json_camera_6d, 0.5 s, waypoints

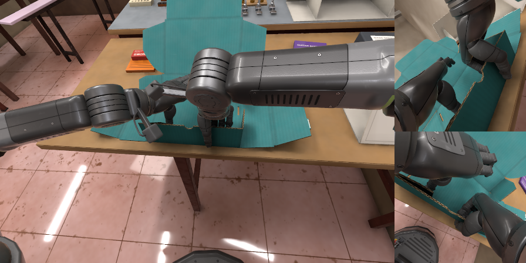R 30 20 486, 4 81 58, 15 -58 80, 0, tips 14 32 122, 20 47 124, 4 47 124, -12 47 121, -27 49 110. L -22 -54 526, 35 33 88, -65 76 -3, 96, tips 15 36 106, 21 -130 107, 4 -130 108, -12 -131 104, -31 -125 83. Base. Head 21 41. Camera 1203, -8 -59 -80
{"right": {"position": [0.030, 0.020, 0.486], "rotation": [-0.989, -0.053, 0.141, 0.145, -0.580, 0.802], "gripper": 0.000, "thumb": [0.014, 0.032, 0.122], "index": [0.020, 0.047, 0.124], "middle": [0.004, 0.047, 0.124], "ring": [-0.012, 0.047, 0.121], "little": [-0.027, 0.049, 0.110]}, "left": {"position": [-0.022, -0.054, 0.526], "rotation": [0.677, 0.560, -0.478, -0.649, 0.761, -0.029], "gripper": 0.096, "thumb": [0.015, 0.036, 0.106], "index": [0.021, -0.130, 0.107], "middle": [0.004, -0.130, 0.108], "ring": [-0.012, -0.131, 0.104], "little": [-0.031, -0.125, 0.083]}, "base": [0.000, 0.000, 0.000], "head": [0.368, 0.716]}

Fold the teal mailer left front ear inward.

{"right": {"position": [0.030, 0.023, 0.486], "rotation": [-0.988, -0.052, 0.146, 0.150, -0.556, 0.818], "gripper": 0.000, "thumb": [0.016, 0.051, 0.115], "index": [0.018, 0.026, 0.113], "middle": [0.005, 0.038, 0.118], "ring": [-0.011, 0.042, 0.119], "little": [-0.027, 0.049, 0.110]}, "left": {"position": [-0.097, -0.094, 0.483], "rotation": [0.548, 0.650, -0.527, -0.816, 0.554, -0.164], "gripper": 0.096, "thumb": [0.016, 0.037, 0.106], "index": [0.021, -0.129, 0.107], "middle": [0.004, -0.130, 0.108], "ring": [-0.012, -0.130, 0.104], "little": [-0.031, -0.125, 0.083]}, "base": [0.000, 0.000, 0.000], "head": [0.365, 0.717]}
